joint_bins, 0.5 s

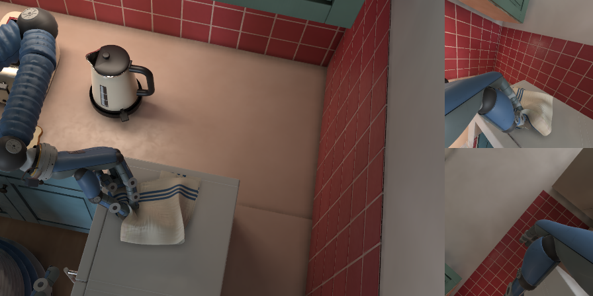R joints 154 35 34 138 -1 58 39, 652 -71 1370, 54 84 -4, 83 -53 16, 154, tips 26 -17 196, 37 167 199, 7 168 200, -22 168 194. L joints 93 55 102 137 40 97 -37, 664 220 1174, 62 -41 -66, -60 -80 -7, 0, tips 28 -60 197, 32 -86 199, 11 -72 101, -18 -69 90. Torso joints 249. Camera 856 -198 2471, 1 44 -90, 98 17 10

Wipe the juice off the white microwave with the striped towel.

128 128 128 127 128 128 128 255 128 128 128 128 128 128 128 128 128 128 128 128 129 123 121 98 123 107 115 0 128 128 128 128 128 128 128 128 128 128 128 128 128
